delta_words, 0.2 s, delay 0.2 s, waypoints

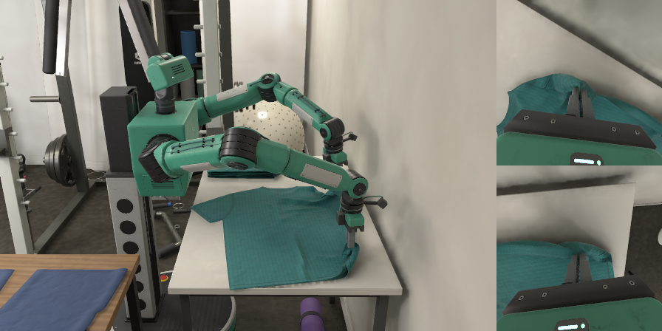R 308 781 1200, 4 100 1, 7 1 -100, 3. L 334 728 1575, 17 98 6, 29 1 -96, 4. Base. Camera 1657, -1 39 92, 100 2 0

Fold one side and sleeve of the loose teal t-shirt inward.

R left 14 up 2 near 3 ccw 1 tipright 1 close 2 L left 50 up 8 near 1 ccw 2 close 2
